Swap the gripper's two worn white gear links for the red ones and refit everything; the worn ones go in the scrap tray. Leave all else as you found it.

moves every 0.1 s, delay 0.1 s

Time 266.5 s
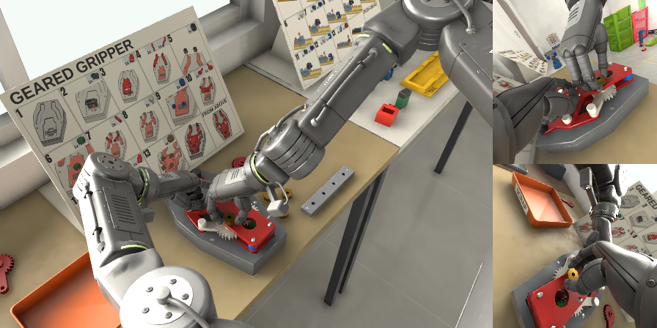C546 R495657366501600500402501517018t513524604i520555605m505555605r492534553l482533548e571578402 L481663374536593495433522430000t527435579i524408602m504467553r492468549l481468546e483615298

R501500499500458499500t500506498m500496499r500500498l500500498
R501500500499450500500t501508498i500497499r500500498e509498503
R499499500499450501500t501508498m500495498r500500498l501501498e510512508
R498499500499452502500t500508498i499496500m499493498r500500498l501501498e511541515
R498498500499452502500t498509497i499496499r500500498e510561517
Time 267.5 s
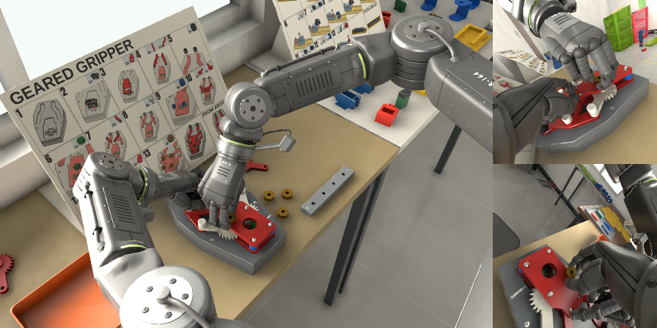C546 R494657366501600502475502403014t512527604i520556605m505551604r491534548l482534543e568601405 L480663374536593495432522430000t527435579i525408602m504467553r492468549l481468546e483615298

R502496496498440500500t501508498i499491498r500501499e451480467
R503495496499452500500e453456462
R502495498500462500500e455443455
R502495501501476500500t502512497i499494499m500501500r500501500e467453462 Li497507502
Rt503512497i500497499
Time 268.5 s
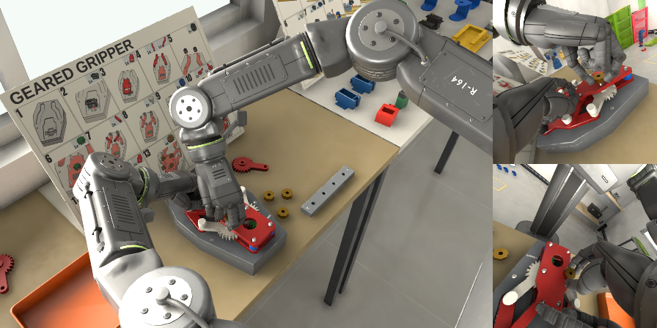C546 R495656366500600500544500410015t512525604i520555605m505552605r492536548l482535544e549583388 L481663374536593495432522430000t527435579i524408602m504467553r492468549l481468546e483615298

R501499500t502508498i499494499m500497500
R502495501500503500500
R503490504500508500500r500500499l500500499e509498508
R506490510500519500500t501507498i499496498m500499499e522502521 Li498508503
R510492517500529500500t501505499i499496499r500500501l500500501e535507532
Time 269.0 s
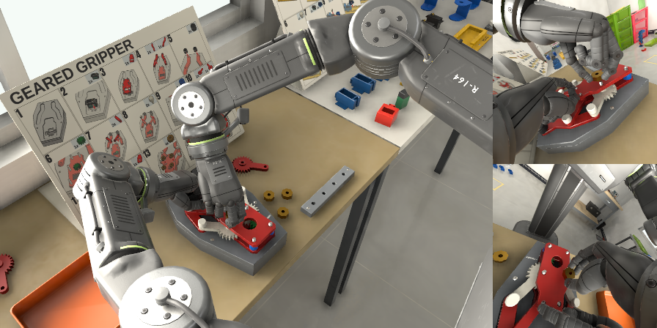C546 R495654367500600500537500407015t512526604i520554605m505552605r492536547l482535543e552582390 L481663373536593495432522430000t527435579i524408602m504467553r492468549l481468546e483615298

R513495522500538500500t501504499i499497499e545510538 Li498508503
R515496524500541500500t502506499i499495499m500499500r500499502l501499502e551513538 Li498507503
R514496523500543500500t502509498i499493499m500498500l501500500e553517535
R514497523500543500500t502511497i499492498m500497499r500500499e553517530 Li497507502
R514496524500543500500t501509497i499494498l500501499e551512524 Li497506502
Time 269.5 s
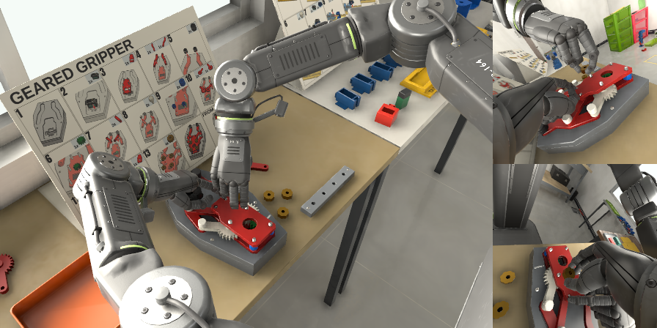C546 R500652376501600501482501402015t513526604i520555606m505552605r492535549l482535544e572587405 L481663374536593495433522430000t527435579i524408602m504467553r492468549l481468546e483615298

R514497524500542500500t501506498i499495498m500498499
R514498523499541501500t501505499i500496499m500499500 Li497506502
R513500522499541501500t501505499m500500501r500500501l500499501
R513503521499540501500t501509497i499493498m500498499
R513505520500540500500t501508498i499495498m500498499r500501500l500499500
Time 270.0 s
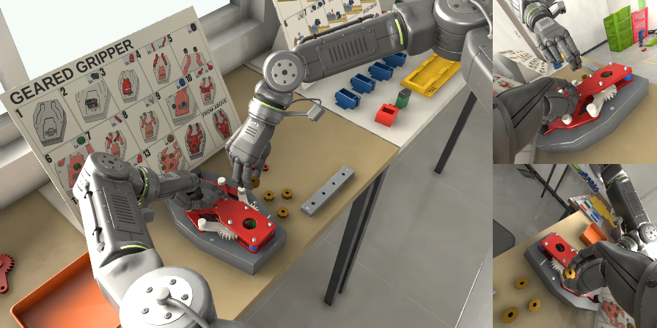C546 R505652386500600500431500428015t513526604i520555606m505552605r492535549l482534545e590586411 L481663374536593495432522430000t527435579i524408602m504467553r492468549l481468546e483615298

R512508520500540500500t501505499r500500499e528497503
R512510519500541500500i499495499m500499500r499500500e526502503 Li498506501
R511513518500542500500t501510497i499493498m500498499e523508503
R511515518500543500500t501512497i499492498m500497499r500500499l500501499e520513503
R510516517500543500500t501510497i499494498r500501499e518522504 Li498507502
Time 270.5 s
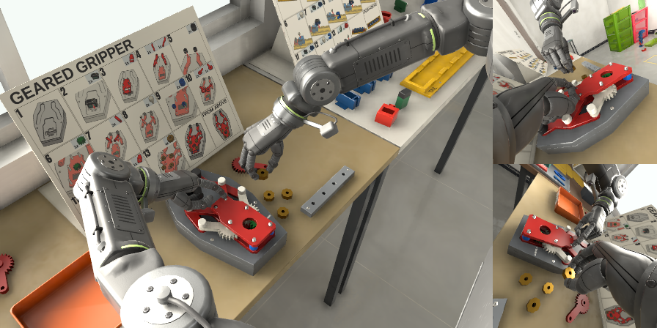C546 R511658395501600500402501482014t512526604i520554605m505552605r491535548l481534544e601587412 L481663374536593495432522430000t527435579i524408601m504467553r492468549l481468546e483615298

R510516518500543501500t502508498i499494499m500498500e513523503 Li498508502
R510516518501543501500t502506499i499495499m500499500e510521503
R510517519501543501500t501505499i499496499r500500501l501500501e503517502
R509517517501544500500t501504499m500500499r500499501e494515501 Li498507503
R508519515501542500500t500503499i499497499r500499502l501499502e489515501
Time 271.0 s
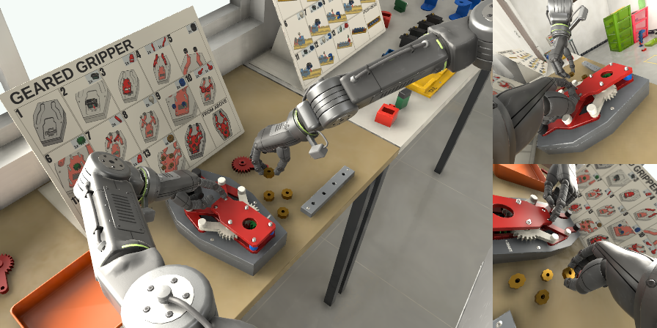C546 R514664402500600499406501535015t513525605i520555605m505552605r491536549l482535544e605595413 L481663374536593495432522430000t527435579i524409602m504467553r492468549l481468546e483614299

R506520510501536500500r500499502l500499502e483513500
R503520505501527500500r500499503l500499502 Li498507503
R502519502501517500500t501507498i499494499m500499500 Li498506502
R501516500t502512497i499492498m500496499r500500499l501500500
R500511499l500501498
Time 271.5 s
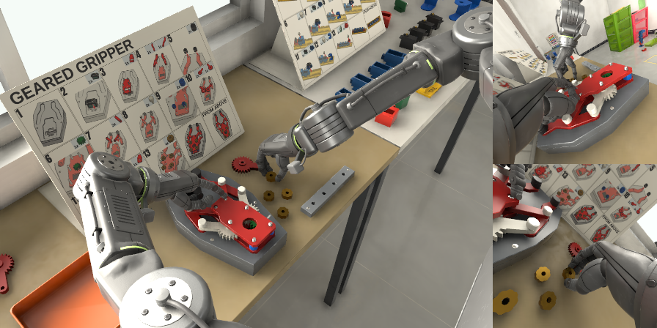C546 R516672405500600500425500566015t513526604i520554606m505552605r491534551l482533546e600599413 L481663374536593495433522430000t527435579i524408602m504467553r492468549l481468546e483615298

Rr500500498
Rt501508498i499494498m500498500r500501498
R500500499t501506498i499495498m500499500l500500499
Rt501505499i499496499m499500500
Rt501504499r500500501l501500501
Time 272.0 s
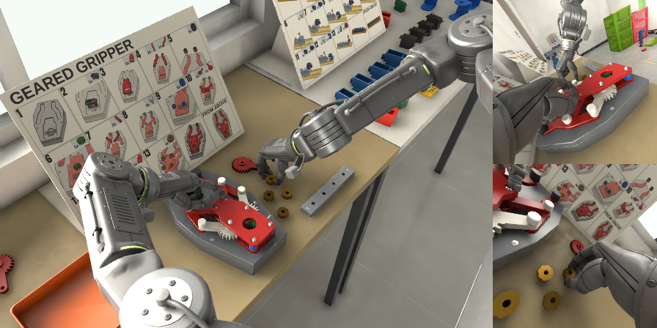C546 R516673405500600500425500566015t513525604i520555605m505552605r492536549l482534544e599600413 L481663374536593495432522430000t527435579i524408602m504467553r492468549l481468546e483615298

Rt500502500i500498500m501500500r500500501l500500501 L501499498i498506502
Rt500501500i500499500m501500500r500500499 L501494498
Rt500499500i500501500m501501500r500500499l500500499 L500487498i498505502
Rt500499500i500502500m500502500 L500479498499499502500
R501496499t500498500i500503500m500503500 L497473491500498504500i500500501
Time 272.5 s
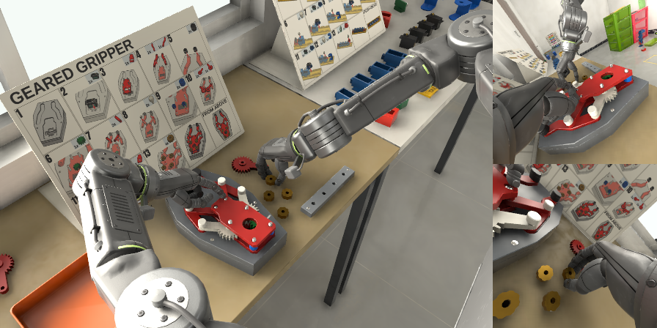C546 R515673405500600500425500566018t513524605i520556606m506553605r492535548l482534544e599600413 L480660374535593494432521429000t527435579i522413604m504467553r492468549l481468546e482613297

R501490499t500498500i500503500m500503500 L493469478500495508500i501496499
R499482496500495500500t500496500i500503500m500505500r500499502l500499502 L487468462500492511500i502496498
R497475492500486500500i500501500r500499504l501498503 L482471449500490513500
R494470487500475500500r500499503l501499504 L480475442500489514500i501498499
R492468481500466500500e508491499 L478479439501489514500e479473426
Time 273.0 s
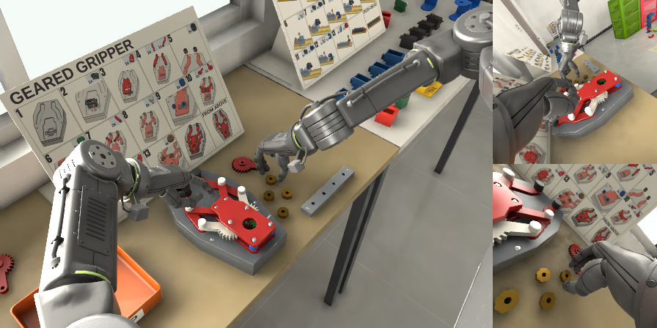C546 R515665402501600500415500553027t513520605i520559606m506559605r492534552l482533547e602597413 L474648358519598497439509421000t527435579i524408602m504467553r492468549l481468546e469603274

R490467476500462500500r500500502l500500502e506481499 L478482438501490514500
R489468474500460500500r500500503e500478498 L477484439501490513500
R489472473500462501500r500500502l500500502 L479487445501491511500
R488478472500464501500r500500502 L483490455501493509500
R487483471499465501500 L489493469500495506500
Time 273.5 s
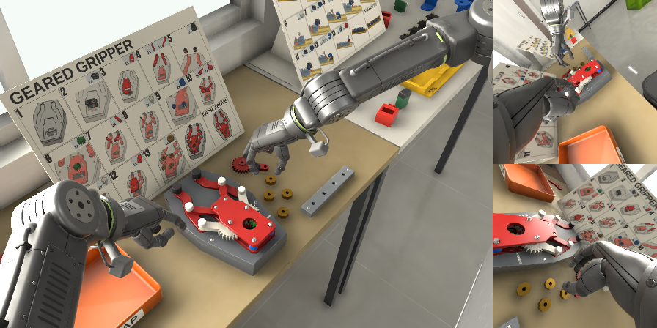C546 R511655393501600501400501508027t513519605i520559606m506559605r492534555l482533550e603590413 L466643338503600500448502415000t527435579i524408602m504467553r492468549l481468546e466595247

R487488469499465500500 L494496483
R486492467499464500500
R485495463500461500500
R483497461500459500500 L501500499500500500500
R483497459500458501500e463510496
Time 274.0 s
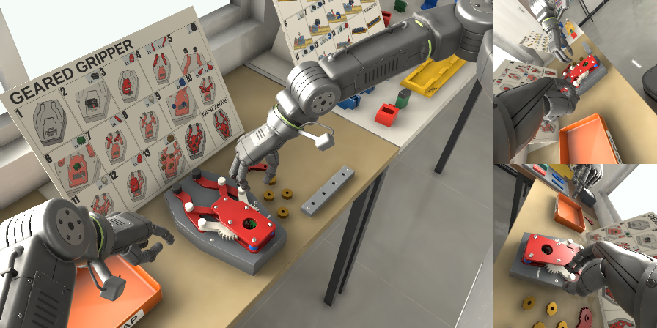C546 R505652380501600501409501458027t513519605i520559606m506559605r492534555l482533550e594589412 L464642334501600500450500414000t527435579i524408602m504467553r492468549l481468546e466594243

R485499463499462501500e464512495
R489502471499470501500
R493504481499480500500
R497503490 L501499499
hold
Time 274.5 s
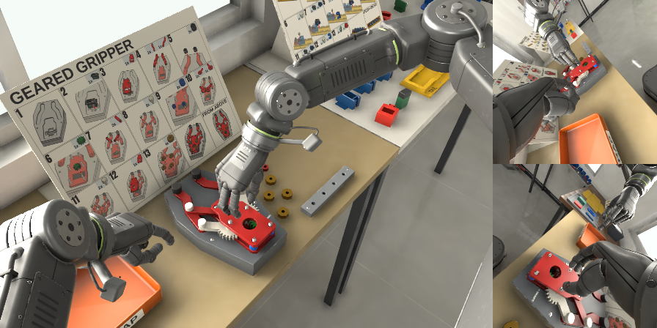C546 R500653369501600500433501426027t513519605i520559606m506559605r492534555l482533550e583593410 L464643333501600500450500414000t527435579i524408602m504467553r492468549l481468546e466594242

hold
hold
Rt500498500i500502500m500502500
Rt500493500i500508500m500508500
Rt500487500i500513500m499513500
Rt500484500i500516500m499516500
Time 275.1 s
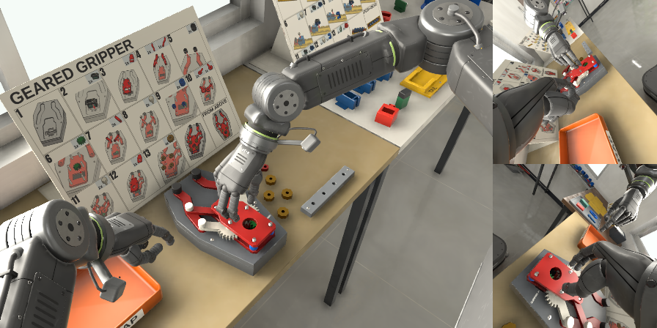C546 R500653368501600500433501425041t512513605i520567606m506566605r492534555l482533550e583593410 L464642333501600500450500414000t527435579i524408602m504467553r492468549l481468546e466594242

Rt500485500i500514500m500514500
hold
hold
hold
R501501499
R501505499500500501500
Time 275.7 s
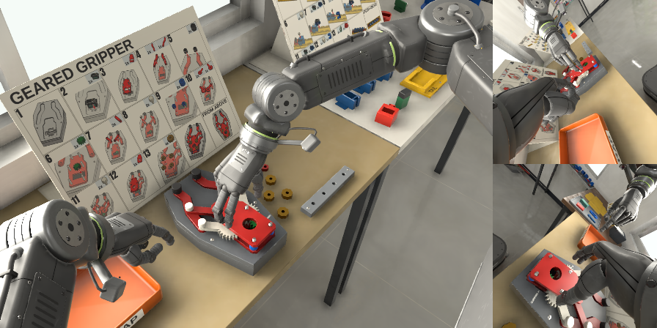C546 R500653368501600500433501425070t512498605i520580606m506580605r492534555l482533550e583593410 L464642333501600500450500414000t527435579i524408602m504467553r492468549l481468546e466594242

R501511499
R501515499500499501500
R501516499
R501515499
R501513499
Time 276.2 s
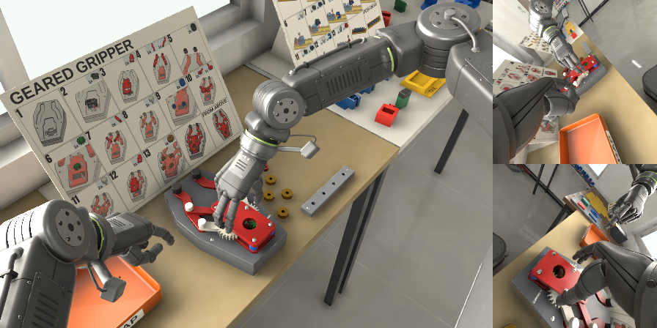C546 R500658368500600500434500425070t512498605i520580606m506580605r492534555l482533550e582596410 L464642333501600500450500414000t527435579i524408602m504467553r492468549l481468546e466594242

hold
hold
R501501500
hold
hold
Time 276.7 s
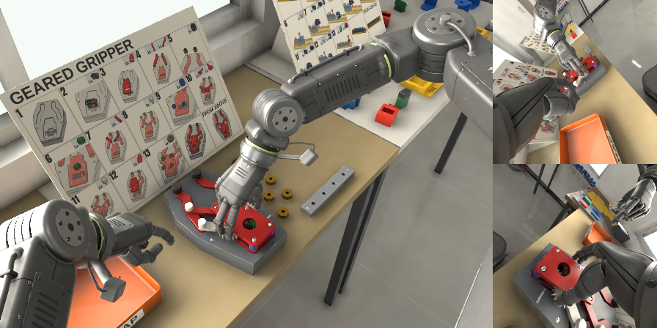C546 R500660368500600500434500425070t512498605i520580606m506580605r492534555l482533550e582598410 L464642333501600500450500414000t527435579i524408602m504467553r492468549l481468546e466594242

hold
Rt500504500i500496500m500495500
Rt500509500i500492500
Rt500505500i500497500m500495500
Ri500498500m500496500
Rt500499500i500501500m500499500
Rt500505500i500498500m500498500r500500499l500500499
Rt500510500i499496500m500495499r500500497l501500498
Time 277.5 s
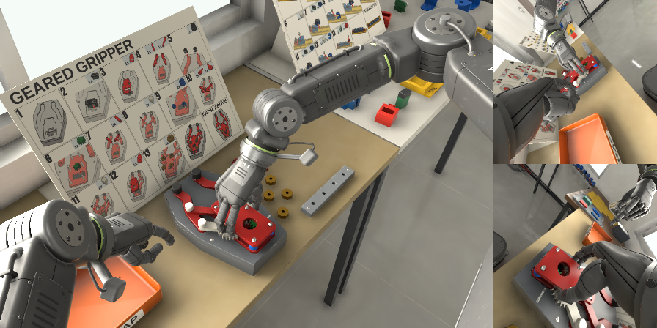C546 R500660368500600500434500425058t513504605i520575606m505575605r492534555l482533550e582598410 L464642333501600500450500414000t527435579i524408602m504467553r492468549l481468546e466594242

Rt500511500
Rt501511500i500494500m500493499r500500498l501500498
Rr500500498l500500498
Rr500500498l500500498
Rr500500498l500500498
Rr500500498l500500498
hold
Rr500500498l500501498
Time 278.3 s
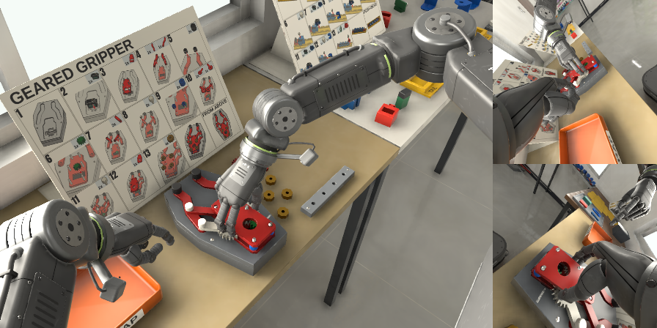C546 R500660368500600500434500425056t513505605i520574606m506574605r492534549l482533544e582598410 L464642333501600500450500414000t527435579i524408602m504467553r492468549l481468546e466594242

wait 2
R501497499r500501499l500501499
R501494499
R501492499
R501491499
R501491499t500511500r499501499
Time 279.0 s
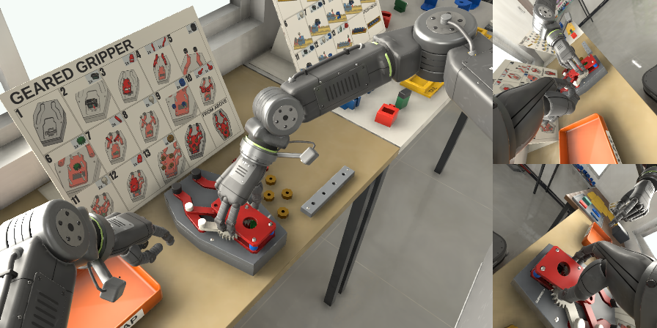C546 R500659368500600500434500425056t513505605i520574606m506573605r492535548l482535543e582597410 L464642333501600500450500414000t527435579i524408602m504467553r492468549l481468546e466594242

R501490500
R501488500e499491499
R501488500e499491499
R501490499e498495499
R501494499e500499500
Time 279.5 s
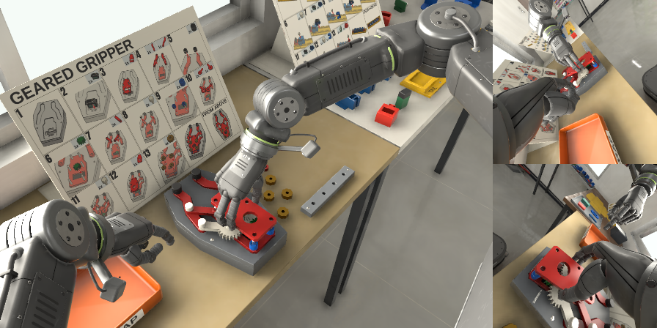C546 R500655368500600500434500425056t513505605i520574606m506573605r491536547l482535543e583594410 L464642333501600500450500414000t527435579i524408602m504467553r492468549l481468546e466594242

hold
hold
hold
R506499508
R511498517
R520496532
